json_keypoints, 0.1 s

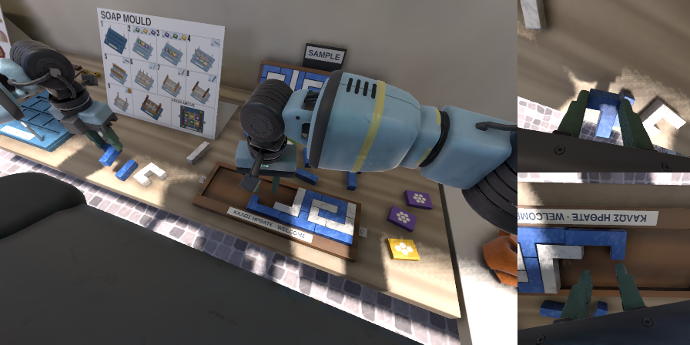R 424 107 923, 0 0 -100, -25 97 0, 30. L 396 534 930, 1 0 -100, 19 -98 0, 39. Base. Head 21 53. Camera 172 27 1327, 56 21 -80, 36 -93 0
{"right": {"points": [423.2, 107.3, 1043.1, 430.0, 82.7, 923.2, 417.2, 131.6, 923.1]}, "left": {"points": [394.6, 534.0, 1050.3, 401.4, 505.5, 930.3, 390.2, 563.0, 930.3]}, "base": [0.0, 0.0, 0.000], "head": [0.366, 0.926]}

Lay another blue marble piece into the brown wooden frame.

{"right": {"points": [444.0, 82.1, 1047.3, 459.2, 60.9, 927.5, 430.3, 102.3, 927.2]}, "left": {"points": [406.1, 482.2, 1061.0, 416.1, 459.9, 941.0, 396.5, 504.4, 941.0]}, "base": [0.2, 0.1, 0.000]}
